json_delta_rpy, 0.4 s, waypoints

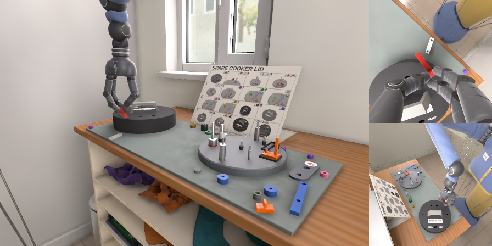R 528 152 108, -5 5 -100, -81 58 7, 0, tips 0 -12 175, 15 13 178, -15 3 174. Base. Camera 362 -701 278, 43 86 -27, 89 -45 -1

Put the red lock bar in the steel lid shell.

{"arm": {"position": {"x": 70.6, "y": -98.8, "z": 7.4}, "rotation": {"roll": 0.1, "pitch": 0.8, "yaw": 26.2}, "thumb": {"thumb_x": 0.0, "thumb_y": 9.1, "thumb_z": -4.0}, "index": {"index_x": 0.0, "index_y": -12.7, "index_z": -5.2}, "middle": {"middle_x": 0.0, "middle_y": -1.6, "middle_z": -0.8}}}
